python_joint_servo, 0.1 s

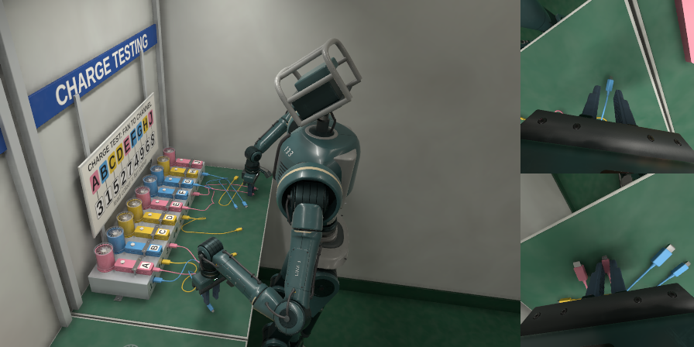R joints 38 82 -82 114 61 -54 -130, 282 -394 12, 0 -1 -100, 16 99 -1, 11. L joints -3 40 -17 122 38 -102 173, 313 275 52, 0 0 -100, 64 77 0, 25. Torso joints 479. Base. Camera 111 1105 1068, 8 -84 -53, -99 -13 6
right.servo_j([0.655, 1.427, -1.433, 1.984, 1.067, -0.945, -2.265])
right.gripper.move(0.011)
left.servo_j([-0.050, 0.703, -0.288, 2.130, 0.669, -1.782, 3.013])
left.gripper.move(0.025)
torso.move(0.479)
base.move(0.000, 0.000, 0.000)

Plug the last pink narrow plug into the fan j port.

right.servo_j([0.656, 1.426, -1.433, 1.984, 1.067, -0.946, -2.265])
right.gripper.move(0.000)
left.servo_j([-0.050, 0.706, -0.244, 2.080, 0.767, -1.765, 2.951])
left.gripper.move(0.019)
